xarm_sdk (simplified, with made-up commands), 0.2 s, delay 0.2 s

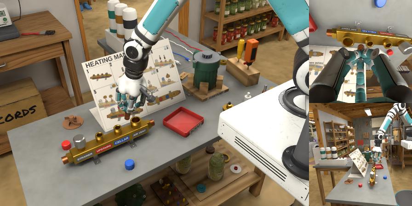R 511 309 181, 19 12 -97, 68 70 22, 6, tips 0 -10 146, 10 -3 146, 7 9 146, -7 9 146, -10 -3 147. Base. Camera -231 634 783, 70 -41 -59, -53 -85 -4
arm.set_servo_cartesian([511.3, 309.1, 181.5, 167.4, 2.8, 134.9])
arm.set_gripper_position(34)
arm.move_thumb(0.0, -10.1, 145.9)
arm.move_index(10.3, -3.3, 146.1)
arm.move_middle(7.2, 9.4, 146.4)
arm.move_ring(-7.1, 9.1, 146.0)
arm.move_little(-10.0, -3.2, 146.9)
base.move(0.0, 0.0, 0.0)

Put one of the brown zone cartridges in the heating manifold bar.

arm.set_servo_cartesian([528.2, 406.9, 188.7, 178.0, 0.5, 146.3])
arm.set_gripper_position(20)
arm.move_thumb(0.0, 5.8, 135.7)
arm.move_index(-12.5, 4.2, 129.3)
arm.move_middle(-6.9, -10.6, 130.4)
arm.move_ring(7.0, -9.5, 129.4)
arm.move_little(14.9, 4.0, 128.9)
